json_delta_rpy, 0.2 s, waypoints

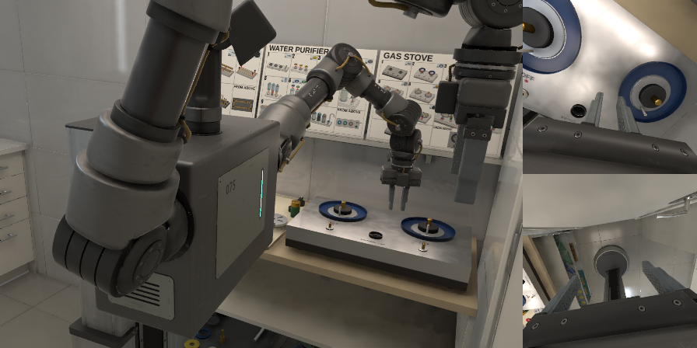R 451 -77 479, 0 0 -100, 0 -100 0, 110. L 362 677 158, 2 0 -100, 98 22 2, 25. Base. Camera 393 -643 631, -32 90 -30, 93 36 5

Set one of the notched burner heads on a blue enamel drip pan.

{"right": {"position": {"x": -0.5, "y": 1.6, "z": 0.5}, "rotation": {"roll": 0.0, "pitch": -0.1, "yaw": 0.0}}, "left": {"position": {"x": -59.6, "y": -12.0, "z": 0.0}, "rotation": {"roll": -0.1, "pitch": 0.1, "yaw": 0.0}, "grip": 0.53}, "base": {"forward": 1.0, "left": 0.0, "turn_left": 0.0}}
